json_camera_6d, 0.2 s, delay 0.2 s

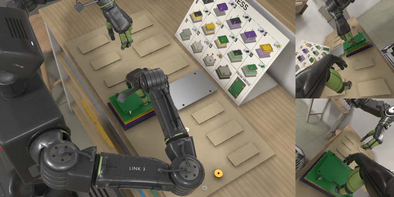R -33 -17 1369, 10 52 85, -53 -70 48, 77, tips 14 1 124, 24 93 125, 6 92 125, -10 40 63, -21 38 57. L -107 -210 1456, 1 59 81, -73 -55 41, 45, tips 15 -17 124, 24 -77 125, 6 -77 125, -10 -40 66, -22 -39 60. Base. Camera 1191, 0 -58 -81
{"right": {"position": [-0.033, -0.017, 1.369], "rotation": [-0.845, 0.494, -0.205, -0.526, -0.699, 0.485], "gripper": 0.077, "thumb": [0.014, 0.001, 0.124], "index": [0.024, 0.093, 0.125], "middle": [0.006, 0.092, 0.125], "ring": [-0.010, 0.040, 0.063], "little": [-0.021, 0.038, 0.057]}, "left": {"position": [-0.107, -0.210, 1.456], "rotation": [-0.687, 0.592, -0.420, -0.726, -0.554, 0.408], "gripper": 0.045, "thumb": [0.015, -0.017, 0.124], "index": [0.024, -0.077, 0.125], "middle": [0.006, -0.077, 0.125], "ring": [-0.010, -0.040, 0.066], "little": [-0.022, -0.039, 0.060]}, "base": [0.000, 0.000, 0.000]}

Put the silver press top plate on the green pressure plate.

{"right": {"position": [-0.005, -0.032, 1.322], "rotation": [-0.845, 0.494, -0.205, -0.526, -0.699, 0.484], "gripper": 0.077, "thumb": [0.014, 0.001, 0.124], "index": [0.024, 0.092, 0.125], "middle": [0.006, 0.092, 0.125], "ring": [-0.010, 0.040, 0.066], "little": [-0.021, 0.039, 0.059]}, "left": {"position": [-0.108, -0.210, 1.456], "rotation": [-0.687, 0.592, -0.420, -0.726, -0.553, 0.408], "gripper": 0.045, "thumb": [0.015, -0.017, 0.124], "index": [0.024, -0.077, 0.126], "middle": [0.006, -0.076, 0.125], "ring": [-0.010, -0.040, 0.066], "little": [-0.021, -0.040, 0.060]}, "base": [0.000, 0.000, 0.000]}
